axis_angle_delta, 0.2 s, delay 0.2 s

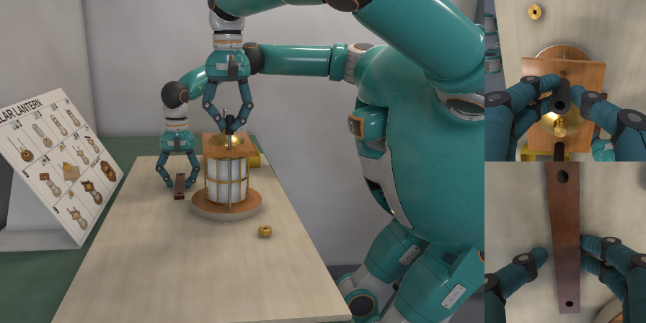R 606 -135 29, 0 0 -100, -100 -2 0, 31, tips 0 -26 146, 12 23 147, -12 23 147. L 489 64 234, 0 0 -100, 100 1 0, 7, tips 0 12 145, 12 -13 146, -12 -12 146. Base. Camera 549 830 403, -11 -94 -31, -99 12 1

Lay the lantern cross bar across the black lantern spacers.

right position: -0.1 0.0 -0.2; rotation: -0.21 0.97 0.11 0.3; gripper: 0.6; thumb: 0.0 2.1 -0.7; index: 0.0 -1.6 -0.4; middle: 0.0 -1.6 -0.4
left position: 0.0 0.0 -3.4; gripper: 0.0; thumb: 0.0 -1.1 -0.4; index: 0.0 1.0 -0.4; middle: 0.0 0.8 -0.3
base: 0.0 0.0 0.0
